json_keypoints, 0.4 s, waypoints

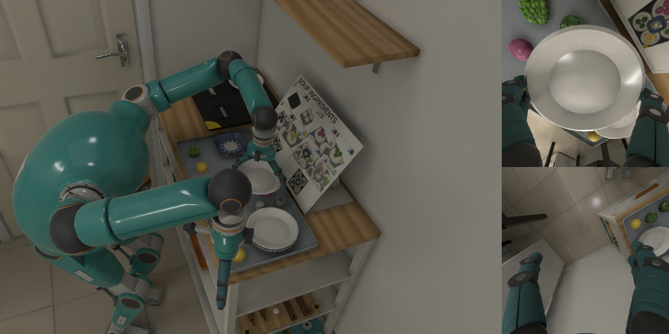R 469 -407 313, 0 1 -100, 0 100 1, 126, tips 0 -75 146, 12 74 147, -12 74 147. L 513 76 103, 1 -1 -100, 95 -31 1, 126, tips 0 86 139, 12 -86 139, -12 -86 139. Base. Camera 513 -860 1039, -2 72 -69, 99 10 7
{"right": {"points": [468.8, -407.2, 432.8, 469.3, -479.6, 312.4, 469.4, -333.5, 313.2], "thumb": [0.0, -74.9, 145.6], "index": [11.5, 73.6, 146.7], "middle": [-11.5, 73.6, 146.7]}, "left": {"points": [511.3, 76.6, 223.3, 582.0, 53.1, 104.2, 443.2, 98.7, 102.4], "thumb": [0.0, 86.0, 139.0], "index": [11.5, -86.1, 139.1], "middle": [-11.5, -86.3, 139.3]}, "base": [0.0, 0.0, 0.000]}

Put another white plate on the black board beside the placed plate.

{"right": {"points": [468.8, -407.1, 432.1, 469.2, -479.7, 311.8, 469.3, -333.6, 312.5]}, "left": {"points": [473.3, 171.5, 223.6, 543.2, 148.4, 104.0, 404.4, 194.0, 103.3], "thumb": [0.0, 73.3, 145.1], "index": [11.5, -78.0, 143.0], "middle": [-11.5, -76.7, 144.2]}, "base": [-0.2, 0.0, 0.000]}
